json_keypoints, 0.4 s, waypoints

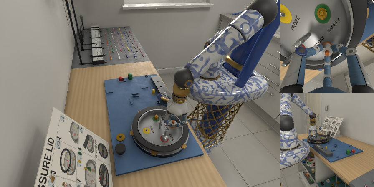R 391 278 60, 0 1 -100, -98 -19 0, 24, tips 0 -20 146, 17 11 146, -17 10 146. Base. Camera 675 701 639, -20 -74 -64, -97 25 3
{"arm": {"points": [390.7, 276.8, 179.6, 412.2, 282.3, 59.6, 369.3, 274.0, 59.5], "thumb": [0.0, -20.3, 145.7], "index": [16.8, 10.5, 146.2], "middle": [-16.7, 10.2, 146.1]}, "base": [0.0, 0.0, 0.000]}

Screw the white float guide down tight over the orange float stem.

{"arm": {"points": [391.9, 276.0, 186.6, 414.5, 281.7, 66.6, 369.3, 272.6, 66.6], "thumb": [0.0, -21.4, 145.8], "index": [18.3, 11.7, 146.3], "middle": [-17.8, 10.3, 146.1]}, "base": [0.0, -0.4, 0.000]}
